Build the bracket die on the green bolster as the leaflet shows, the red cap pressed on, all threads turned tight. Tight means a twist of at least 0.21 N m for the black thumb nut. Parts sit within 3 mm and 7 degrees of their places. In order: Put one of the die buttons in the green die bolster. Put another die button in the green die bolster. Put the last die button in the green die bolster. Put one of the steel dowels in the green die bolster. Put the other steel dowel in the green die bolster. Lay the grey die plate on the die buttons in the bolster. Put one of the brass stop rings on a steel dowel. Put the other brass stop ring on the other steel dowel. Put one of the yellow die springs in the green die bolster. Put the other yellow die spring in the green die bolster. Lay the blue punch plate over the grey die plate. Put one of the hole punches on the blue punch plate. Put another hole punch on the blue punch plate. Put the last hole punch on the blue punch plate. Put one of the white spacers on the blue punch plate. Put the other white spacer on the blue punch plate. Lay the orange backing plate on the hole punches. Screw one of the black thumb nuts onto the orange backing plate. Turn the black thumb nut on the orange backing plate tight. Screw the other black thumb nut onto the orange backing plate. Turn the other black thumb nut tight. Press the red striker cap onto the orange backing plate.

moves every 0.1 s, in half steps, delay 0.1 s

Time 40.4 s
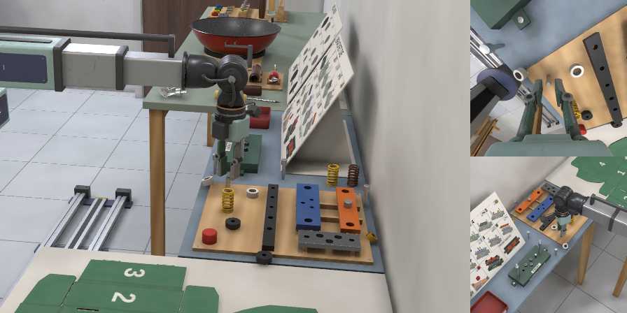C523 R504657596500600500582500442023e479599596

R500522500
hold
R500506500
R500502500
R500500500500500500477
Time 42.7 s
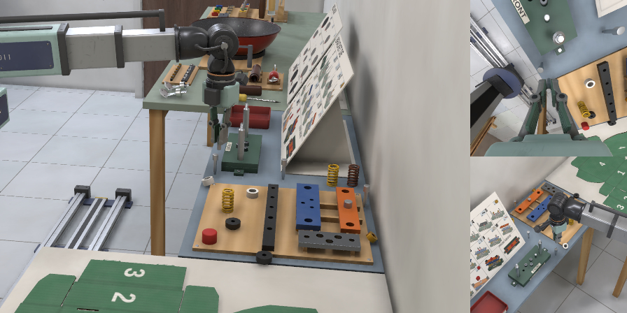C523 R498644620500600499586499450008e473588617

R537504650502482501500
R553514643500482500500
R564524633500484500500
R570540619500486500500
R570552600503490499500
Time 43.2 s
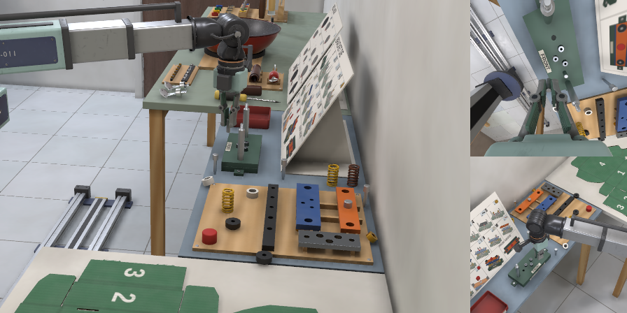C523 R504645649500600499592500460008e481589642

R553554566503492499500
R532550536
R513532513
R504518505
hold
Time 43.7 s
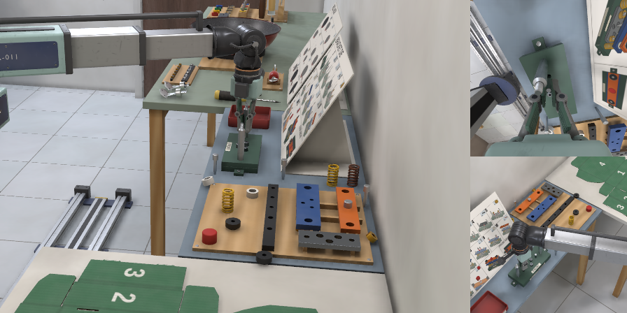C523 R514654662500600500594500465008e491597653

R500502500
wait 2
R500502500
R500504500
R500508500
R500510500
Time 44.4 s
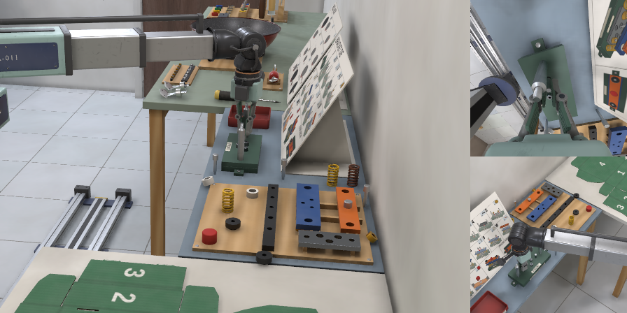C523 R514655662500600500594500465008e491598653

R500512500
R500512500
R500512500
R500512500
R500512500
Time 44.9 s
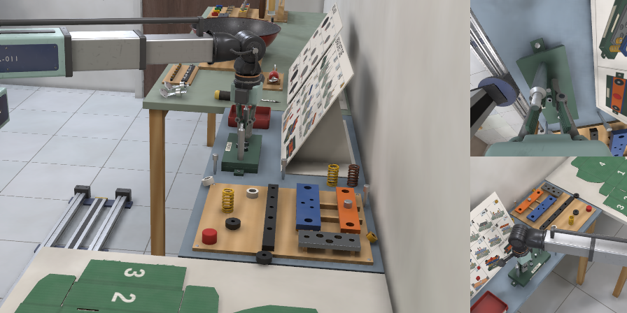C523 R514658662500600500594500465008e491600653

R500512500
R500510500
hold
hold
hold
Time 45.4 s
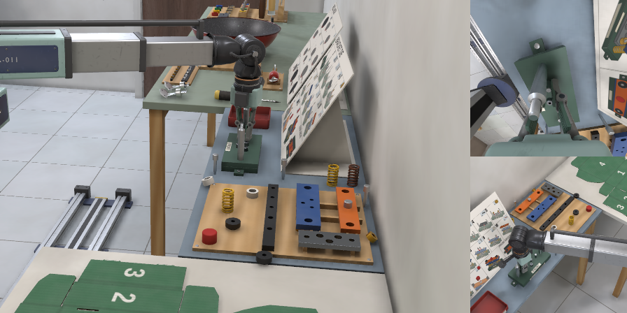C523 R514659662500600500594500465008e491602653

R500500500500500500510
R500500500500500500508
hold
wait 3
R500486500
R500470500
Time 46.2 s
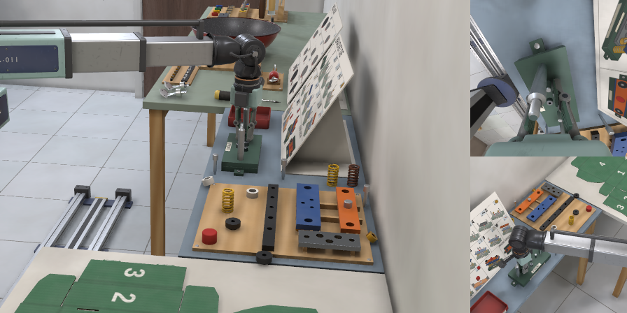C523 R514659662500600500594500465016e491602653

R501448498
R505434491500502500540
R522442469500510500540
R541462441500518500540
R562480411500530500532
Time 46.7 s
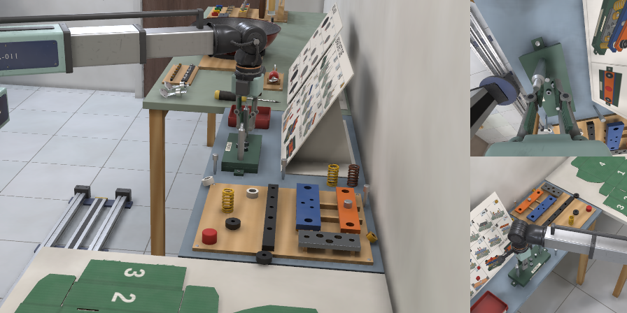C523 R515650661500600500593500464026e491594652

R572490391500538500500
R571494384499546502500
R567496384499548502500
R560498387500550500500
R556500391498550499500
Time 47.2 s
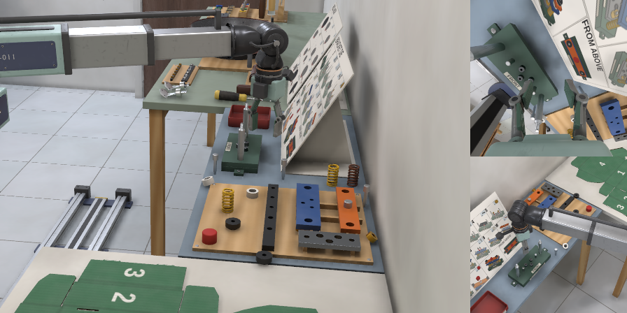C523 R528648641500600500582501442058e504591636

R550500392498552499500
R546500395498552499500
R543500395500552500500
R541500396500550500500
R539502395500550500500
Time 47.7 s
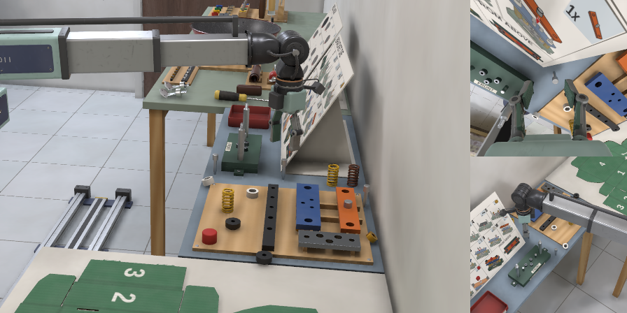C523 R538648620500600500557500418058e513591617

R537502394500550500500
R535502390498550499500
R534502384498552499500
R533504377498550499500
R533504370500550500500
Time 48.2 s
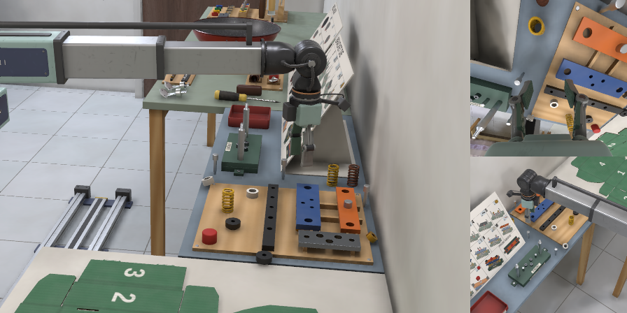C523 R545648599500600500526500403058e520591599

R532506360500548500500
R529506354500544500500
R525508349500532500500
R521508348500520500500
R515512347
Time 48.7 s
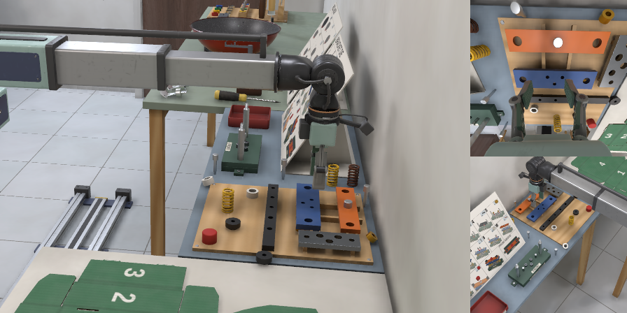C523 R552649572500600500495500400058e527592575

R512514347
R506518353
R502524367
R499528403
R497532440
